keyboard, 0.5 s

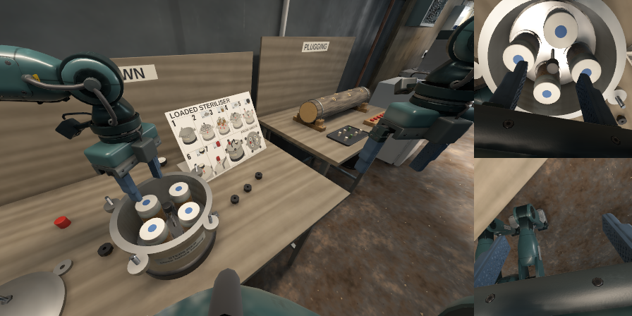R 312 206 247, -1 100 -1, 100 1 5, 110. L -197 254 241, -1 100 0, 23 0 97, 58. Base. Camera 475, 0 61 80, 100 0 0

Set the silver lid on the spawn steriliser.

B -2 1 8.1
